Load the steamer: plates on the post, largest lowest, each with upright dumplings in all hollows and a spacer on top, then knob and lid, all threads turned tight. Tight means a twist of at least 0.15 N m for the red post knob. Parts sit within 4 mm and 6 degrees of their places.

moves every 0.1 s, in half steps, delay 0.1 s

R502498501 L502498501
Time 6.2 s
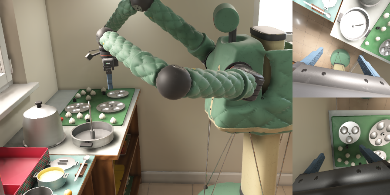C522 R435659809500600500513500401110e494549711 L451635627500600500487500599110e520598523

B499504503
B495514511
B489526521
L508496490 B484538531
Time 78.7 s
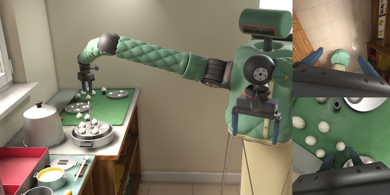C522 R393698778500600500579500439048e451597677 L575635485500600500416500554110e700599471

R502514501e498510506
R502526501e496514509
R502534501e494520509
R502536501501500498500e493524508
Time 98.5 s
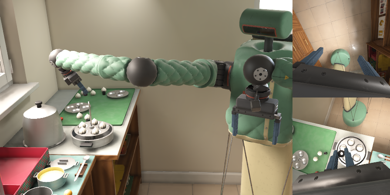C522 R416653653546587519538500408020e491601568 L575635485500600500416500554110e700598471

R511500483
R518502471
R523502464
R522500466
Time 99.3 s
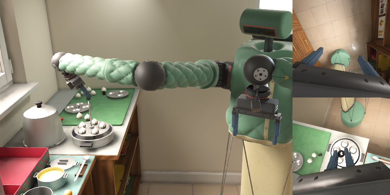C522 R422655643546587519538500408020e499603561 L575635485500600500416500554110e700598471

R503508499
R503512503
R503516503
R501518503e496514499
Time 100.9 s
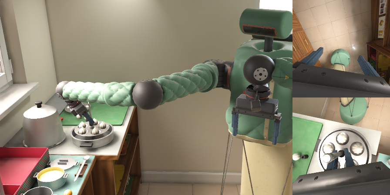C522 R422690643547586519538500407020e496621559 L575635485500600500416500554110e700598471

hold
hold
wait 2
R498486499
R494474498
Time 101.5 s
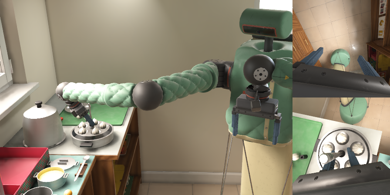C522 R422690642547586519538500407036e496621559 L575635485500600500416500554110e700598471

R485450494
R479432494
R474422496e493468512
R472424500500500500506e489466517
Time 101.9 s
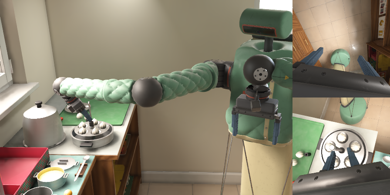C522 R418680641547586519538500407036e495615561 L575635485500600500416500554110e700598471

R473444519
R475466542500498500500
R475496568500496500500
R473512588499492502500
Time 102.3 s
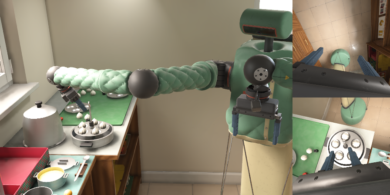C522 R412670646547586519539500408042e489612567 L575635485500600500416500554110e700598471

R473522601499492502500
R473524605500492500500e444518555
R472526607500492500500
R474524608499492502500
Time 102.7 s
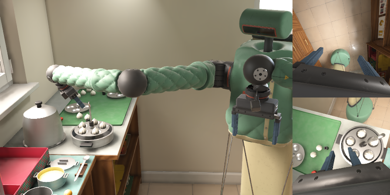C522 R406675667545586522544499410042e477614580 L575635485500600500416500554110e700598471

R475524606501492503500
R473522605502492501500e448528565
R474524604502492501500e451520569
R474524608499492502500e451524573
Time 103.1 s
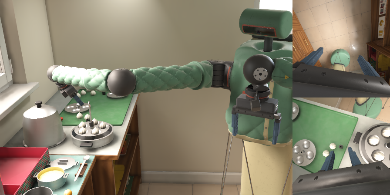C522 R400681689544586524549500413042e466618594 L575635485500600500416500554110e700598471

R474524608499492502500e452528576
R472522607502492501500e456526577
R474522604502492501500e461526577
R474522604499492502500
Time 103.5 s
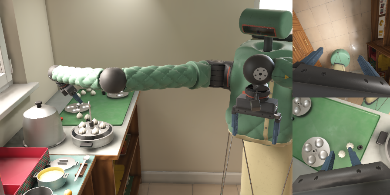C522 R393687712543586527554500416042e456622611 L575635485500600500416500554110e700598471

R474522604499492502500
R475522600501492503500
R480518582501494503500
R485514565500496500500
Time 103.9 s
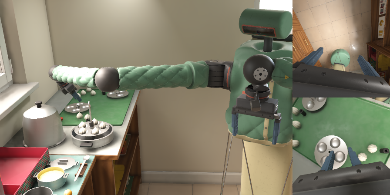C522 R387693735540587529558500419042e449627628 L575635485500600500416500554110e700598471

R490508546500496500500e487516544
R494504532e493510529
R498498516e497508514
R501498509e500508504
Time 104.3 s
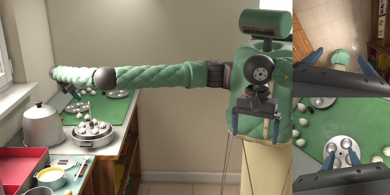C522 R385695742540587530560500420042e447628635 L575635485500600500416500554110e700598471

R501496503
hold
hold
hold
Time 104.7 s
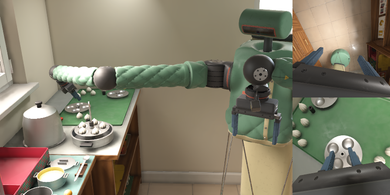C522 R385695743540587530560500420042e447628636 L575635485500600500416500554110e700598471

hold
hold
R503496499
hold
R503496499
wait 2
R502504501
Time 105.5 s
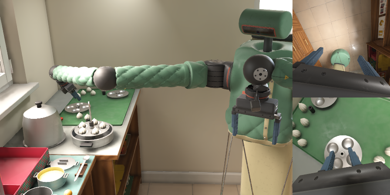C522 R385695742540587530560500420042e447628635 L575635485500600500416500554110e700598471

R500514500500498500500
R497528501
R497538501
R499540502
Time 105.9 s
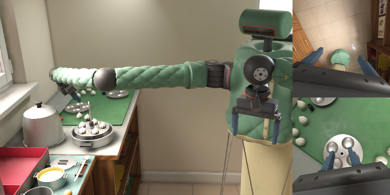C522 R384701742540587530560500420042e447631636 L575635485500600500416500554110e700598471

R502534501
R503520499
R503512499
hold
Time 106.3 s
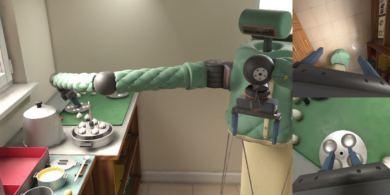C522 R384707742540587530560500420042e447635636 L575635485500600500416500554110e700598471

hold
R504496501
R504496501500500500460
R502496501500500500460
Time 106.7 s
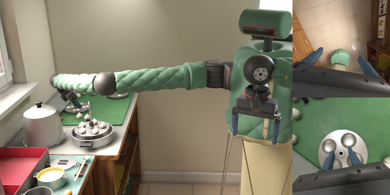C522 R384707742540587530560500420039e447635636 L575635485500600500416500554110e700598471

R502496501499500502461
Re499500502
hold
hold
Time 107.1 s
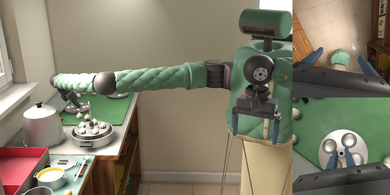C522 R384707742539587530560500420023e447634637 L575635485500600500416500554110e700598471

hold
hold
R503484499
R503470499
R503444499
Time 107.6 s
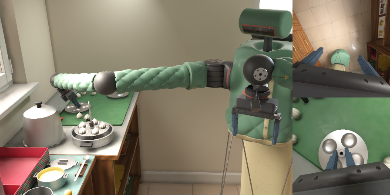C522 R384706742539587530560500420023e447633636 L575635485500600500416500554110e700598471

R505422498e504474491
R509408484e510462476
R516402465e514458460
R526414441e522464435
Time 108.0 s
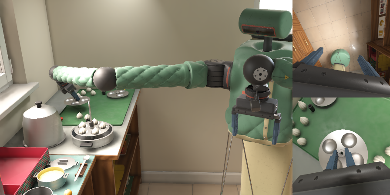C522 R385690740539587530561500420023e449624631 L575635485500600500416500554110e700598471

R534430421501502498500e528472419
R539442408e535476408
R542448407e539478408
R542450407500502500500e539482412
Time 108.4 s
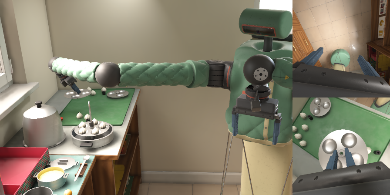C522 R392676721539587530560500420023e456617613 L575636485500600500416500554110e700598471

R542450405500504500500e544484412
R542450405e547484415
R542452405e551484417
R541450402501502498500e553484420
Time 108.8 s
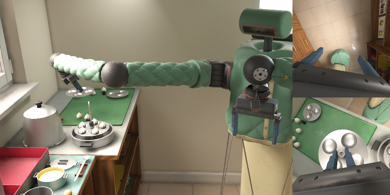C522 R400667703540587529559501419023e466611595 L575635485500600500416500554110e700598471

R540452404
R540454406500502500500
R539456414498502499500
R533462427
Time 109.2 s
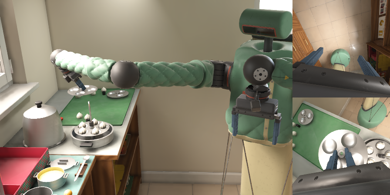C522 R408658684540587529558501418023e478607580 L575635485500600500416500554110e700598471

R527468438500502500500e539494457
R520478456500502500500e530498467
R515486474e519502480
R510492487
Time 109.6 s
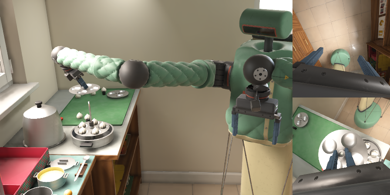C522 R413653672541587529557500418023e485605574 L575635485500600500416500554110e699598471

R505494493
hold
hold
hold
hold
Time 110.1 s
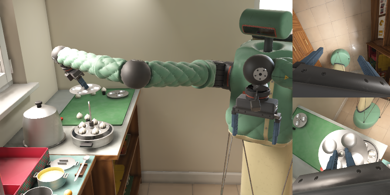C522 R413652670541587528557500418023e485605573 L575635485500600500416500554110e700598471

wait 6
R505496493
R509496482
R516498461
R520498444
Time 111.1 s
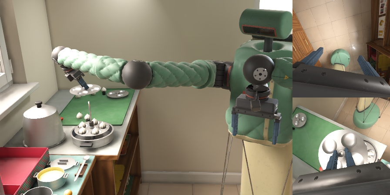C522 R415653666541587528557500418023e488605570 L575635485500600500416500554110e700598471

R524498430
R525498428498502499500e542510459
R522500434e541508462
R520498444e537510467
